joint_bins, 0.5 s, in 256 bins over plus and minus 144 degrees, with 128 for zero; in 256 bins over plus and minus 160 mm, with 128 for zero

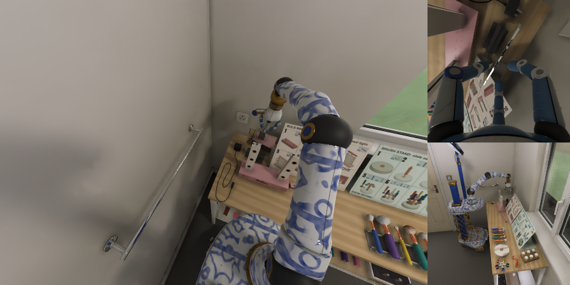R joints -3 45 18 62 -13 71 26, 641 124 259, 5 1 -100, 99 -11 5, 40, tips 0 -28 146, 24 14 147, -24 14 147. Torso joints 569. Base. Head 22 50. Camera 12 180 809, 60 24 -77, 38 -93 0

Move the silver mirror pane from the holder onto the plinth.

128 129 128 130 128 125 129 72 128 128 128 128 128 128 128 128 128 128 128 128 128 128 128
